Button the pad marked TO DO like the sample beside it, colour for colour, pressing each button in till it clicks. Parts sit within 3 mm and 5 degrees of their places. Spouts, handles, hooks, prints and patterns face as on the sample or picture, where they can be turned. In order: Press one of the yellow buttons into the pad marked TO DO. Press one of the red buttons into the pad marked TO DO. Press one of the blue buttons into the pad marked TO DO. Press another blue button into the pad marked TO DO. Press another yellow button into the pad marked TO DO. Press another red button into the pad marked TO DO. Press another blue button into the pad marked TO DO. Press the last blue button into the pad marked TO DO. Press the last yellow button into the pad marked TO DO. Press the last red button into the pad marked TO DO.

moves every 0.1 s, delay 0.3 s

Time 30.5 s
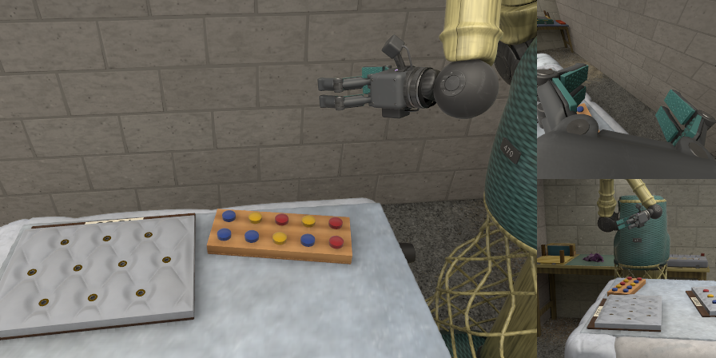C536 R530586437435530570575510565112e584477472

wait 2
R499501500500499499500
R497503499499498497500
R496505498499496496500e492503511
R494507498499495495500e488505515
R492509497499493493500e486506518
R491510496498491491500e484506523
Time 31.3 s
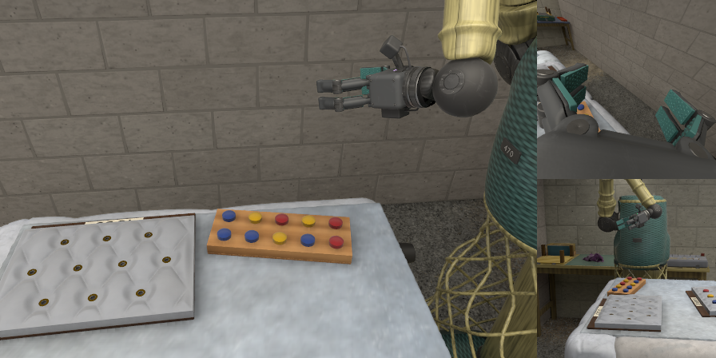C536 R530587436435532568574509567112e583477473

R490511495498490491500e482508526
R489512495498489490500e480511530
R488514495497487490500e479514534
R488514494497486490500e478516536
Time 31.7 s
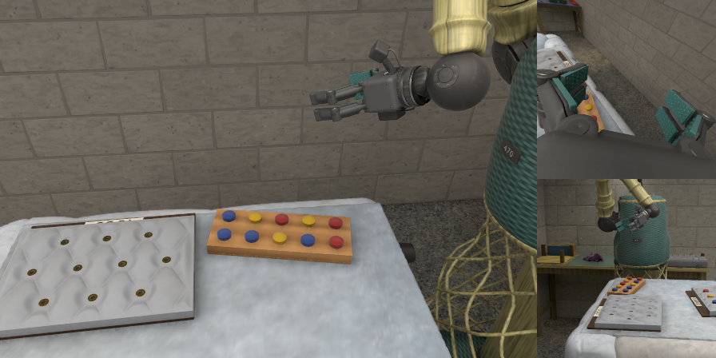C536 R526591435431541560566502575112e577480481

R488514493497485490500e477518538
R488514493497484490500e477520540
R488514493497483491500e478523542
R488513494497483492500e480526543
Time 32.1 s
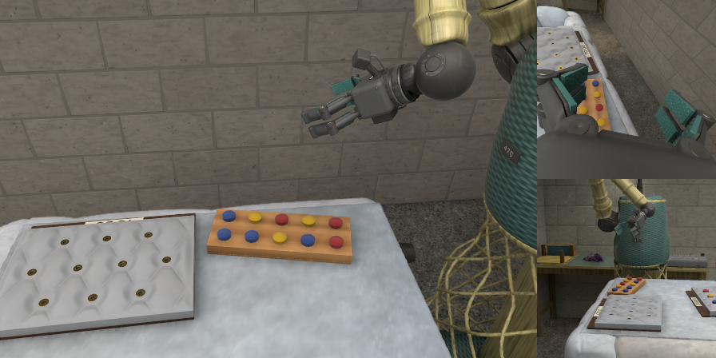C536 R521597432429554544550495586112e568486494

R489511494497483493500e481528544
R489510495497483494500e483529544
R489509496497483495500e485529543
R490508496497483497500e487530542
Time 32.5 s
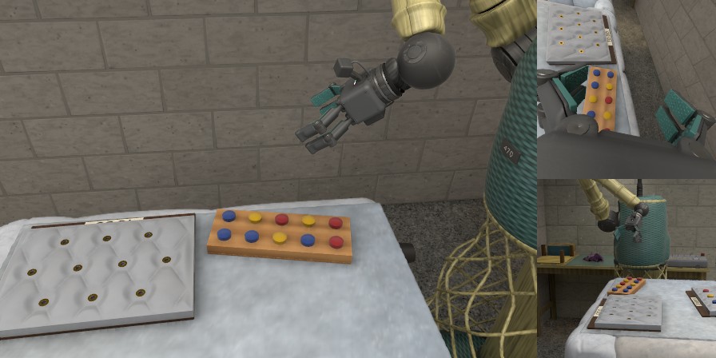C536 R515603429428565524526494596112e558495512

R491507498497483498500e490531540
R491506499497484499500e493531539
R492504500497486501500e495530536
R493504501498487501500e497528533
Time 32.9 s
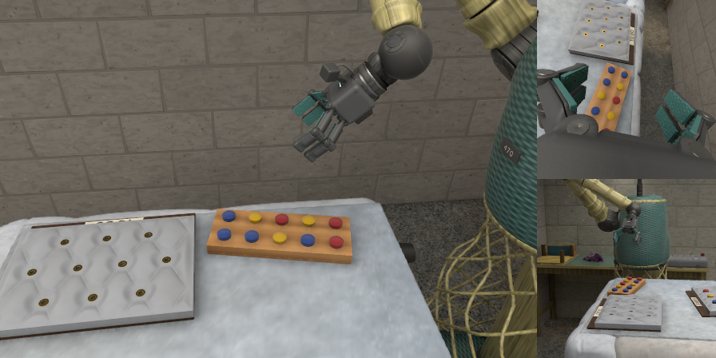C536 R511606428429570505504496600112e551508529

R493503502498489501500e498526530
R494502502498490502500e499524526
R495502503499491503500e500521523
R496501503499493502500e501518519
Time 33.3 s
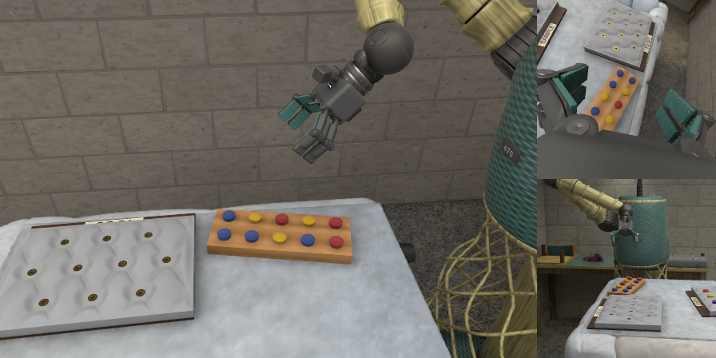C536 R508609428430570487481499598112e549521545

R497500502499494502500e502515515
R498501501500496502500
R498501501500497501500e501508508
hold
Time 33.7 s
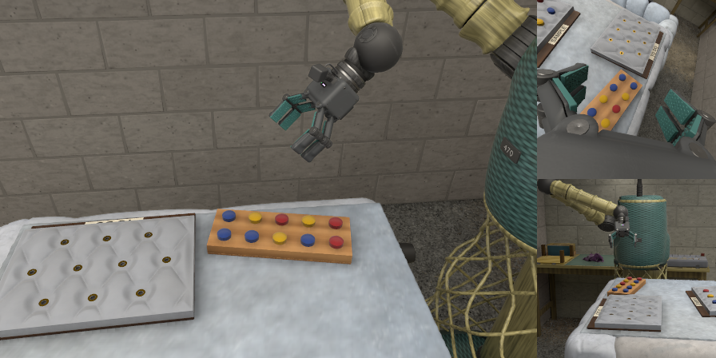C536 R505610429430568477469500595112e548530555

hold
hold
hold
hold
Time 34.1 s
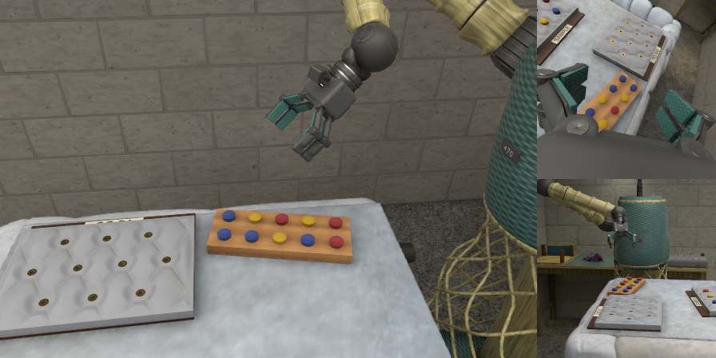C536 R504610430431567473464500593112e549534559

R498503500500500500460
R495508500500500500460
R489516501500500500460
R484524501500500501460e489518499
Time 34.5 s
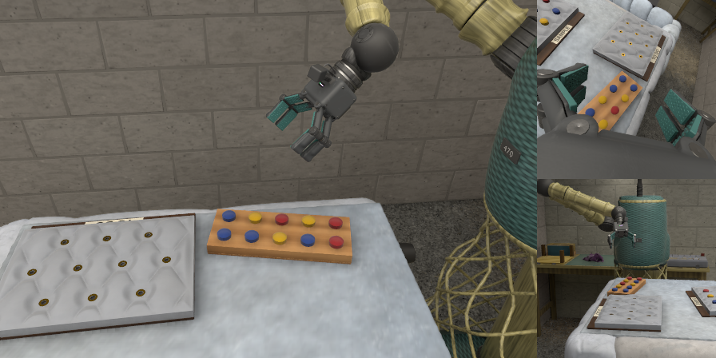C536 R504610429431567473464500593112e549533559

R479533502500500500472e486525499
R476540503e485527497
R478543502e484530495
R480543502500501501500
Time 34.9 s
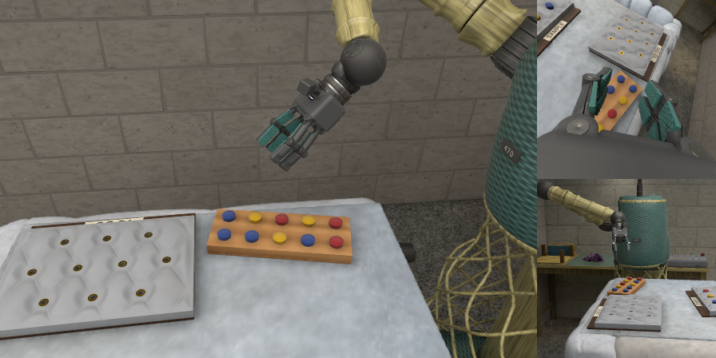C536 R499618430430567473464500593044e546538558

R485538501
R491532501
R496521500e494516501
R499512500
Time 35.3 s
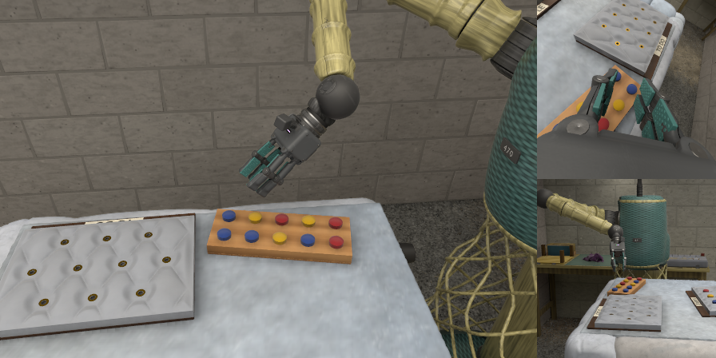C536 R489637431430567474465500594040e539550556

R501506500
hold
hold
hold
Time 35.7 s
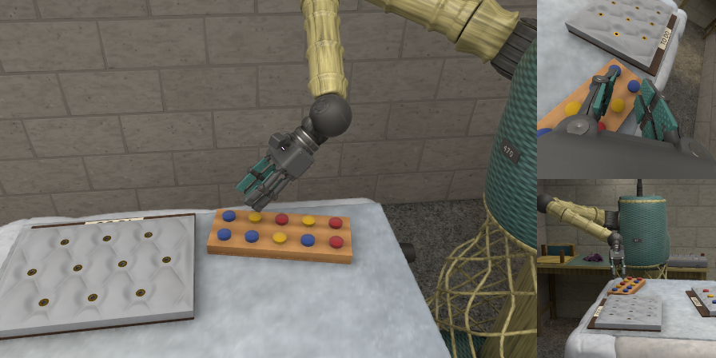C536 R487645431430566474465500594040e536557555

R500506499
R499514498
R499518498
R500518499e495515499
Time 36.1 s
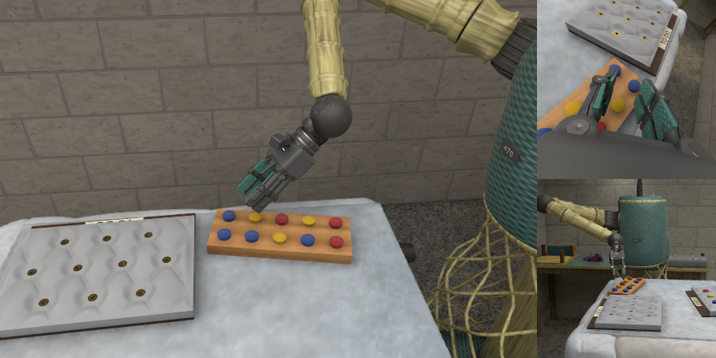C536 R487646431430566474465500594040e536557555

R501514499
R500510500499500500500
R500506500
R500503499
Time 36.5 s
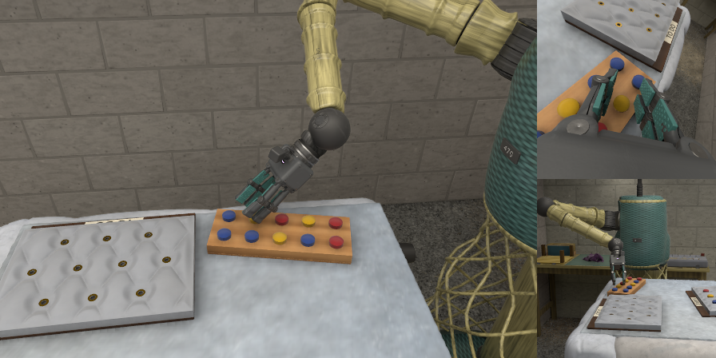C536 R487653431430567474465500594040e534562553

R500501499
hold
R500500500500500500460
hold
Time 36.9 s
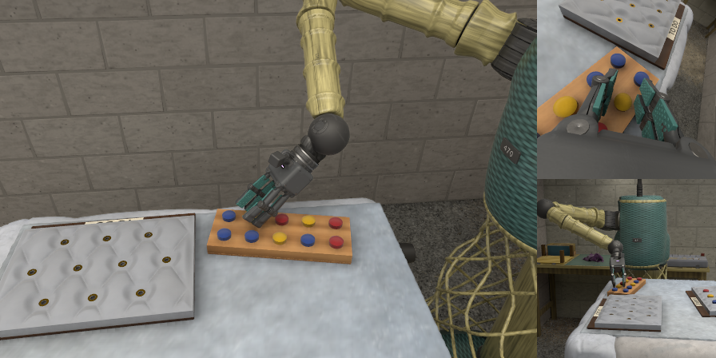C536 R487656430430566473465500594040e533564553

hold
hold
hold
hold
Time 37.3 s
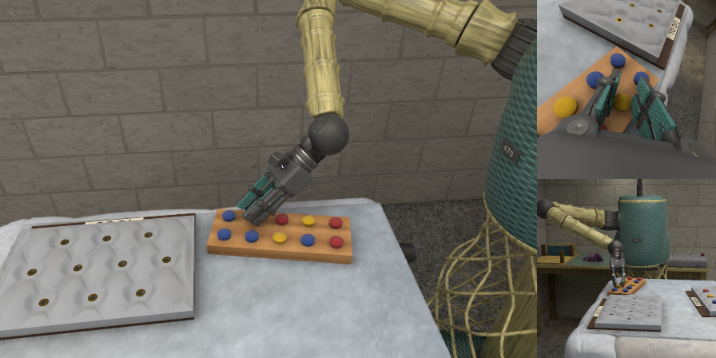C536 R487656430430566473465501594028e533565553

hold
R501495499
R500489499
R496479497
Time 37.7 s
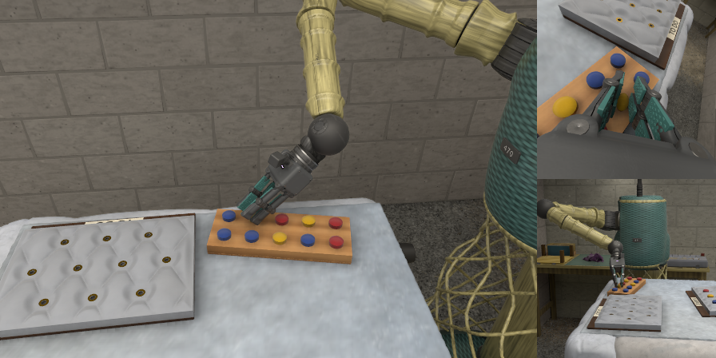C536 R487656430430566473465501594019e533565553

R491471493e504479498
R482470486501499500500e500480490
R472473479e496482483
R463481473500498500500e491488474
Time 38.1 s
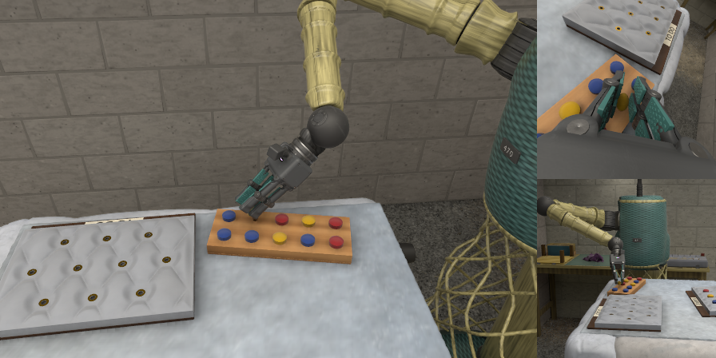C536 R486651430430566473465501594019e534561553

R458491470500498500500e488493472
R457497470500498500500e486498469
R457501469500498500500e485503467
R458505469500498501500e485507466
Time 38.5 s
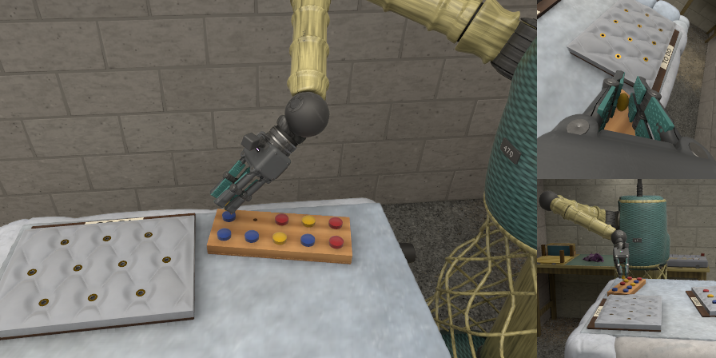C536 R472639420431567472463500593019e532553546

R460508471500498501500e486509467
R466510475e487513471
R473511480
R481509487
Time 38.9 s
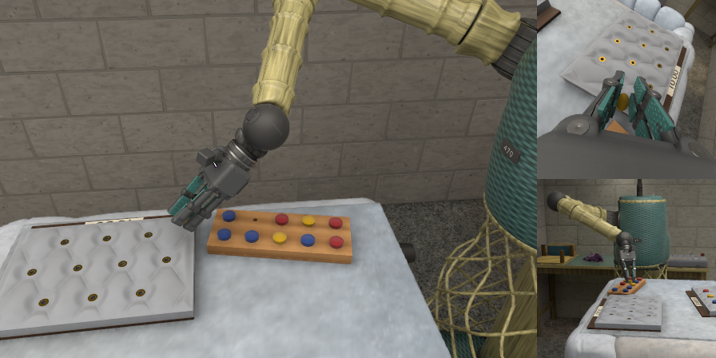C536 R455640408432567471461500592019e526553530

R489506492500499500500
hold
hold
hold
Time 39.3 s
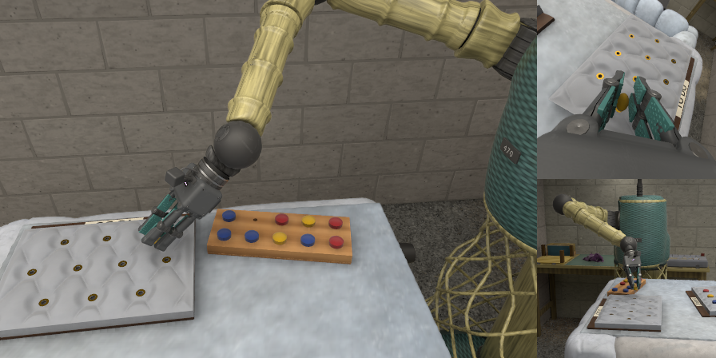C536 R443644399432567470460500591019e521557519

R500500500
hold
R501503501499500500500
R502505503
R502509504
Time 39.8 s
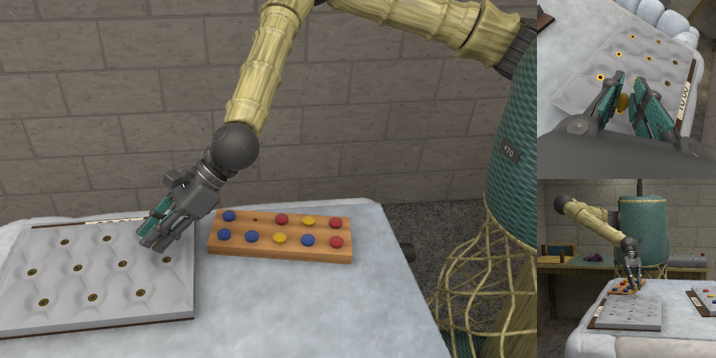C536 R442645398432567470459500591019e521558518

R502512503
R502515501e497514501
R502516500
R501514500
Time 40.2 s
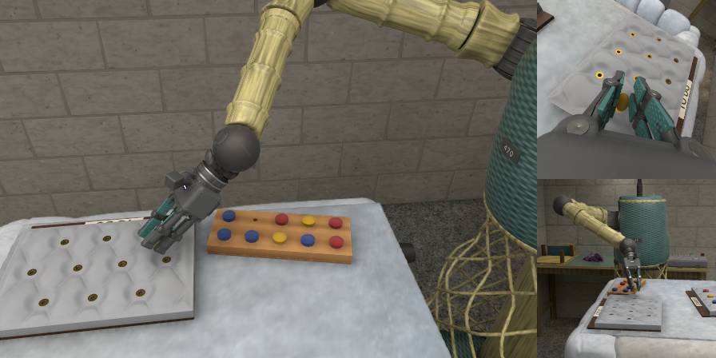C536 R442647399432567469459500591019e521559519

R500511500
R501509499
R501506499
hold
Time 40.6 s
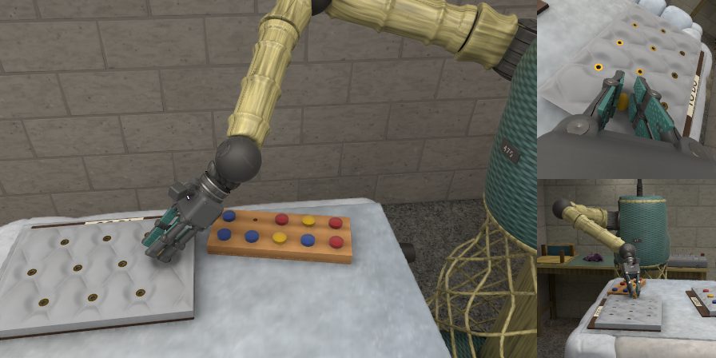C536 R443653400432567469459500591019e520564519

hold
R500507499
R500511499
R500512499
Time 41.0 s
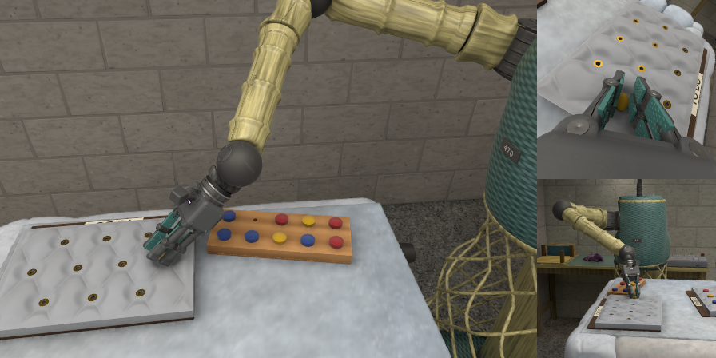C536 R443655400432567469459501591019e520565519

R499511499
R499505499e499504499
R499500499
R500498499
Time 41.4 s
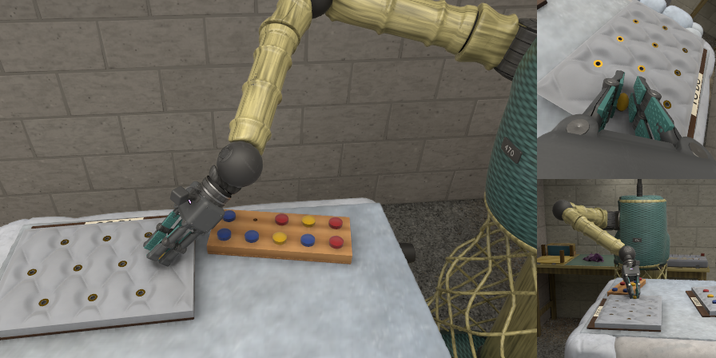C536 R443655400432566469459501591019e520566519

hold
R500498498
hold
hold
R500499499
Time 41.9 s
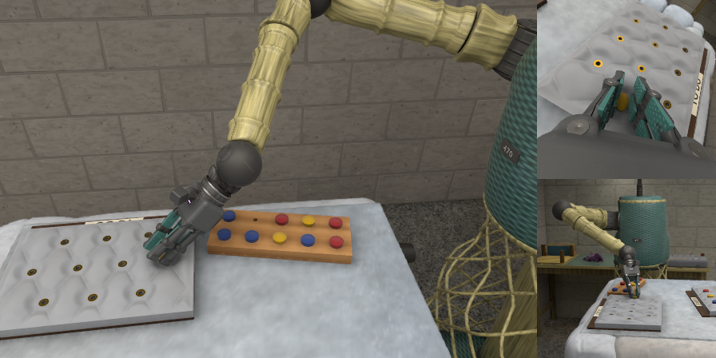C536 R443655400432567469459501591019e520566520

R500500499500500501515
hold
R499501498501500500500
R500501498
R500501499
R500497500
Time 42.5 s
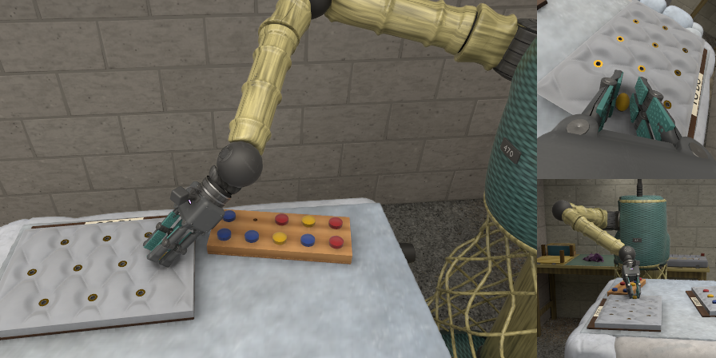C536 R443655400432566469459501591031e520566520

R500491501
R504480501e504488506
R511471501500499500506e506483509
R523468502500497500500e510476515
